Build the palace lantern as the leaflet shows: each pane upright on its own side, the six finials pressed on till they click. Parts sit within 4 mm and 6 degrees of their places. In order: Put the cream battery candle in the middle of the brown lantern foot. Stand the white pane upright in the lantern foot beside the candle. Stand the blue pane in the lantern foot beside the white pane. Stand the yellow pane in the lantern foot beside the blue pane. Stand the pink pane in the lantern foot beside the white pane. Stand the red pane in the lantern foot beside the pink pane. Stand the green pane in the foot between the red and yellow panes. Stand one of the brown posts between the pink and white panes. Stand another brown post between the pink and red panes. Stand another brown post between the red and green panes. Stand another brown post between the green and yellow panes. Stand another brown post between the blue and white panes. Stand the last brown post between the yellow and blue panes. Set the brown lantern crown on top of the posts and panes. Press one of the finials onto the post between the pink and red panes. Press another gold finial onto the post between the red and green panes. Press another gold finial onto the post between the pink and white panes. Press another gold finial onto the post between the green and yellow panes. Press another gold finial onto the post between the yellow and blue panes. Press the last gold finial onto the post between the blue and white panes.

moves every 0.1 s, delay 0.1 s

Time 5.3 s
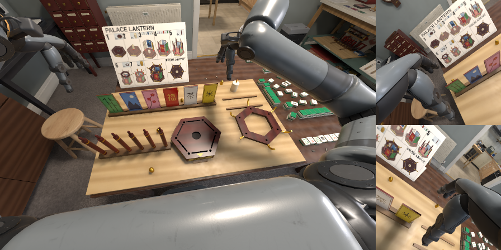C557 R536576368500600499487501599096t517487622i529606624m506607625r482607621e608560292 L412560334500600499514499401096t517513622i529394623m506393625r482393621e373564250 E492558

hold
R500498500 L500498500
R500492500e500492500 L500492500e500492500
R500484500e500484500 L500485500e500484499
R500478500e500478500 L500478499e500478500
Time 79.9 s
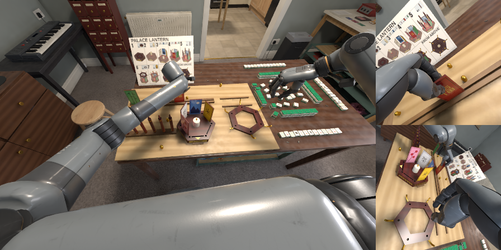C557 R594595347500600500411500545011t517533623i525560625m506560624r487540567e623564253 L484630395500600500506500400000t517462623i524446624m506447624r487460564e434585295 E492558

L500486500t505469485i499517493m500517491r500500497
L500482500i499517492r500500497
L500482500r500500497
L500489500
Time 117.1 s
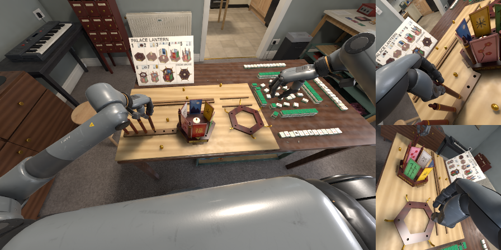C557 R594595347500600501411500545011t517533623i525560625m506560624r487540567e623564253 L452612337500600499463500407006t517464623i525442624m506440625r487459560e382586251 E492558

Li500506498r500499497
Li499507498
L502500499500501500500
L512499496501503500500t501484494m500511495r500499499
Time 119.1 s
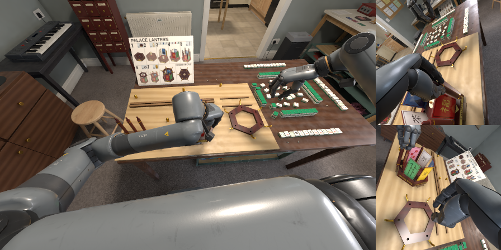C557 R594595347500600500411500545011t517533623i525560625m506560624r487540567e622564253 L523610321502600505421504438006t517464623i524443624m506441625r486457557e421594285 E492558

L495504518e495495503
L492503512500500499500
hold
hold
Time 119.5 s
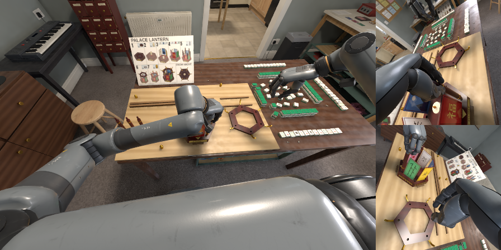C557 R594594347500600500411500545011t517533623i525560625m506560624r487540567e623564253 L523610326503600505421505439006t517464623i524443624m506441625r486457557e420593286 E492558

hold
L499501501
L499503502
L499504502500499499500
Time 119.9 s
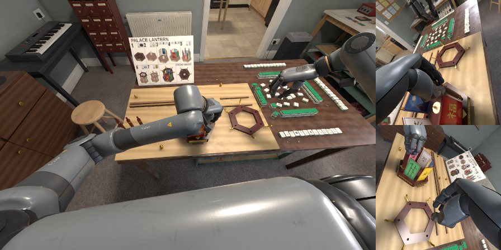C557 R594595347500600501411500545011t517533623i525560625m506560624r487540567e623564253 L522611327503600505421505439006t517464623i524443624m506441625r486457557e419593286 E492558

L499505501
L499505501
L499505500
L499505500t501482493
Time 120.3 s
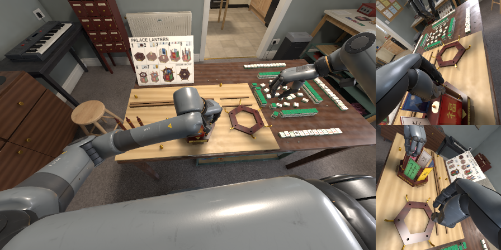C557 R594595347500600501411500545011t517533623i525560625m506560624r487540567e623564253 L522613327504600505421506438006t517464623i524443624m506441625r486457557e419594285 E492558

L500505500
hold
hold
L500500500
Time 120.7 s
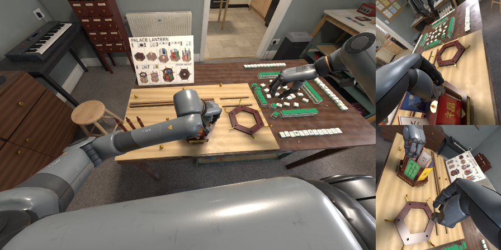C557 R594595347500600500411500545011t517533623i525560625m506560624r487540567e623564253 L522615327504600505421506438006t517464623i524443624m506441625r486457557e419594284 E492558

hold
Lt501486496i500506498m500509496
L500501500t500495499i500502500m500503499
Lt500501500i500499500m500499500
Li500499500m500499500
Lt500501500i500498500m500499500
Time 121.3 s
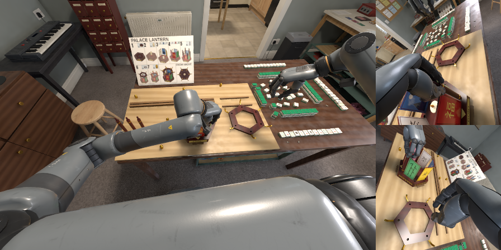C557 R594595347500600500411500545011t517533623i525560625m506560624r487540567e623564253 L522615327504600505421506438009t516466624i525442625m506439625r486457557e419594284 E492558

Lt500502500i500497500m500498500
L500498499t500503499i500496499m500497499
L499485499m500497499
L497471500499499500500t500502500i500498500m500499500r500501504
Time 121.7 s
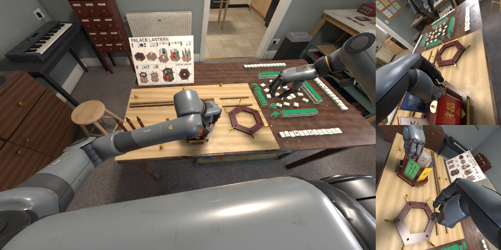C557 R594595347500600500411500545011t517533623i525560625m506560624r487540567e623564253 L522614327504600505421506438014t516468623i525438624m506437625r486457557e419594285 E492558

L487466504499494500500r500502506
L474470508499489500500t500502501i500498501m500499500r500502507
L459482512499487501500m500499499r500501505
L450494515499486501500r500500504
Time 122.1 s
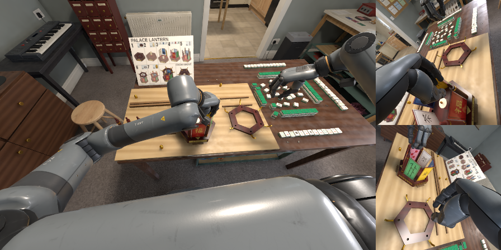C557 R594595347500600500411499545011t517533623i525560625m506560624r487540567e622564253 L514601329503600504429505430018t516471624i525436625m506435625r487460563e414591285 E492558

L447500516499486500500
L447500516499487500500
L447500516499487501500
L447501516499486501500
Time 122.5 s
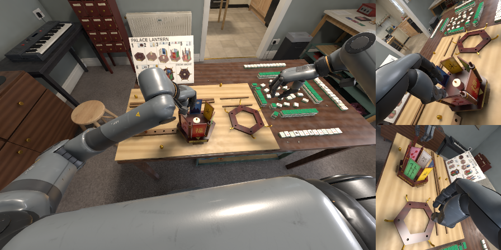C557 R594594347500600501411500545011t517533623i525560625m506560624r487540567e623564253 L492601336503600503444504417020t516471624i525435625m506435624r487460566e402591276 E492558

L446502513499486501500
L446503509499486501500
L446506504499486501500
L446508498499486501500
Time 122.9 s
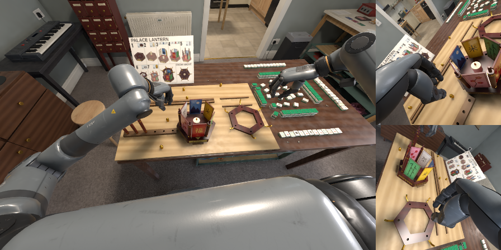C557 R594595347500600500411500545011t517533623i525560625m506560624r487540567e623564253 L468602341501600502463502407020t516471624i525435625m506435624r487460566e391590265 E492558

L447511492499486501500
L450513488499487500500e479494459
L458512488499489500500
L467510490499491501500
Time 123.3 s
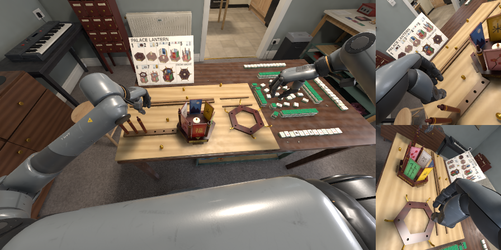C557 R594595347500600500411499545011t517533623i525560625m506560624r487540567e623564253 L446606338501600501482501402020t516471624i525435625m506435624r487460566e383588248 E492558

L482506494
hold
L500500500
hold
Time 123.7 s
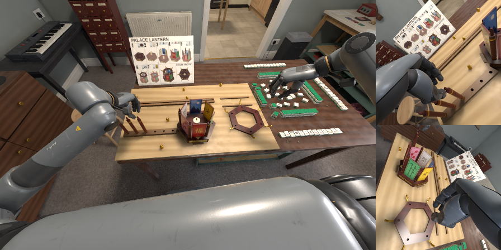C557 R594594347500600501411500545011t517533623i525560625m506560624r487540567e623564253 L439609335500600500487500401020t516471624i525435625m506435624r487460566e381587244 E492558

L500501500
L499507501500499500500
L500515502
L500522502
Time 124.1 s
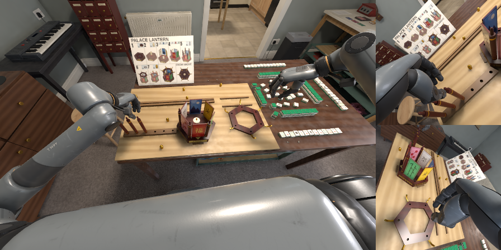C557 R594594347500600501411500545011t517533623i525560625m506560624r487540567e623564253 L439611336500600500488500401020t516471624i525435625m506435624r487460566e382588244 E492558

L500523502
L500520500
L501515500t501495500i500504500m500502501
L500510500t501493500i499506500m500504501
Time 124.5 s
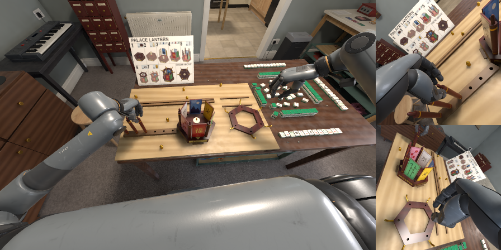C557 R594594347500600500411500545011t517533623i525560625m506560624r487540567e623564253 L439619336500600500488500401019t516471624i525435625m506435624r487460566e383591241 E492558

L500505500i499506499m500505500
Lt500494500i499506500m500506500
Lt500498500i500502500m500501500
Lt501491497i500503499m500503498r500500499
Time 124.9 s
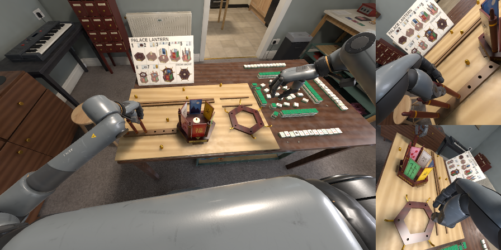C557 R594595347500600501411500545011t517533623i525560625m506560624r487540567e623564253 L439621336500600500488500401009t517466625i525442625m506439625r487460566e383591241 E492558

Lt502484494i500506497m500507496r500500497
Lt502479491i499509496m500510495
L500499500t502481493r500500497
L500492500i499509497m500511496r500500497
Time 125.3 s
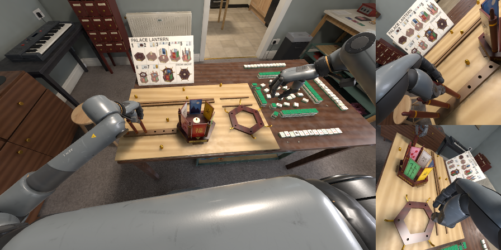C557 R594595347500600500411500545011t517533623i525560625m506560624r487540567e623564253 L439621336500600500488500401005t517463623i524442624m506439625r487460564e383591241 E492558

L500483500
L500477499r500500497
L500477499
L500484500r500499497
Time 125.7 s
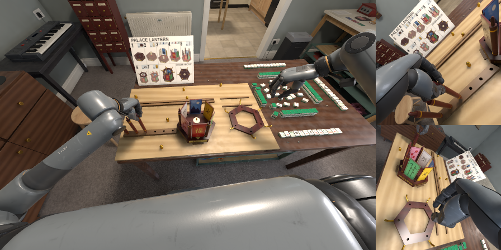C557 R594595347500600500411500545011t517533623i525560625m506560624r487540567e623564253 L439614336500600500488500401005t517463623i524443624m506439625r487459560e382589243 E492558

hold
hold
Lt501482493r500499499
L502500499
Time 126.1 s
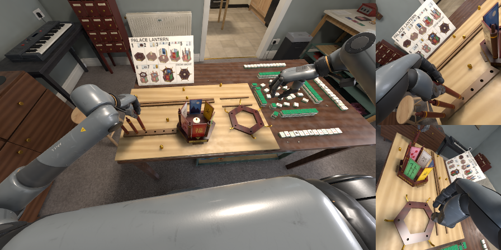C557 R594594347500600500411500545011t517533623i525560625m506560624r487540567e623564253 L439612336500600500488500401005t517463623i524443624m506439625r487458558e382589244 E492558

L514499495
L529498490
L542497486
L549497483501500500500
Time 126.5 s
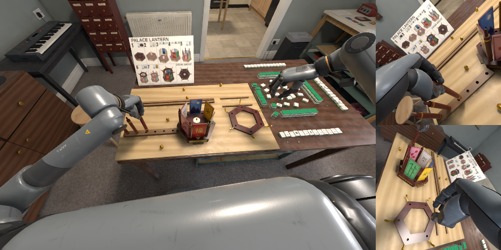C557 R594594347500600501411500545011t517533623i525560625m506560624r487540567e623564253 L448611333500600500488500401005t517463623i524443624m506439625r487458557e386592248 E492558

L551497482
L552497481
L552497481
L552497481500501500500
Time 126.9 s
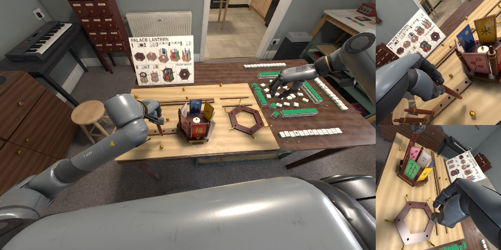C557 R594594347500600500411500545011t517533623i525560625m506560624r487540567e623564253 L470610325500600501488501401005t517463623i524443624m506439625r487458557e397598260 E492558

L552498483
L552498484501500500500
L553498485e544505529
L553499487e546502527
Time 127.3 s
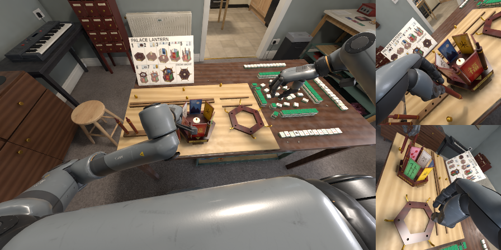C557 R594594347500600500411500545011t517533623i525560625m506560624r487540567e623564253 L492609318499600503488503401005t517463623i524443624m506439625r487458557e414602273 E492558

L554500491500501500500e548500524
L555500496e549496523
L553499507e542482530
L550499518501500500500e533468536
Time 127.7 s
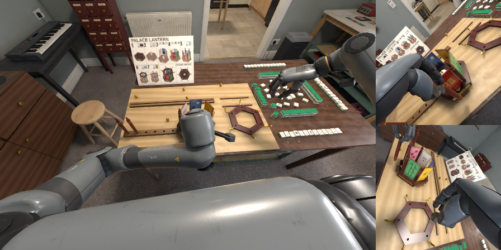C557 R594595347500600500411500545011t517533623i525560625m506560624r487540567e623564253 L516609315499600503488503401005t517463623i524443624m506439625r487458557e434599284 E492558

L544500529e526459537
L538500537e521455534
L530500544501501499500m500511494r500499499e516455529
L522499549e514466519
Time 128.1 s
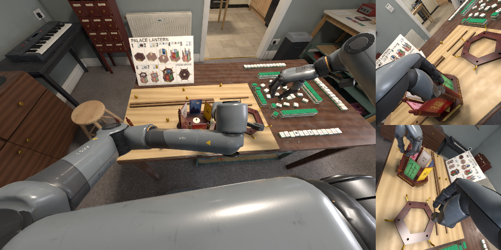C557 R594595347500600501411500545011t517533623i525560625m506560624r487540567e623564253 L534609328497600504488504401005t517463623i524443624m506439625r486458557e445581298 E492558

L511499547e510480510
L500500540
L488502525
L480504510501500499500
